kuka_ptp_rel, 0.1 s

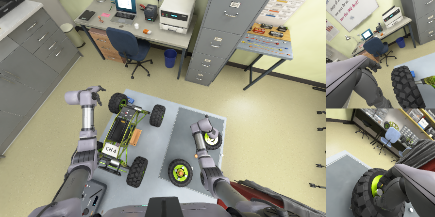R joints 2 2 66 -31 -87 122, 340 -389 860, -1 0 -100, -42 -91 0, 23, tips 15 28 124, 22 66 125, 5 65 125, -12 42 57, -28 39 53. L joints 22 22 82 23 -67 -3, 593 424 1073, 0 0 -100, -100 0 0, 96, tips 15 12 123, 26 -105 124, 5 -106 125, -16 -106 122, -40 -102 103. Torso joints 686. Base. Camera 216 -2 1773, 36 -1 -93, -4 -100 0

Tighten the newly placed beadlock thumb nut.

R: PTP_REL {A1 -3.46, A2 0.64, A3 3.48, A4 -0.88, A5 6.96, A6 -9.13}
R: GRIP(27.1)
R: SET_thumb({thumb_x 0.0, thumb_y 1.3, thumb_z -0.6})
R: SET_little({little_x -0.8, little_y -0.6, little_z 1.5})
L: PTP_REL {A1 0.09, A2 -0.06, A3 -0.08, A4 -0.04, A5 0.01, A6 -0.02}
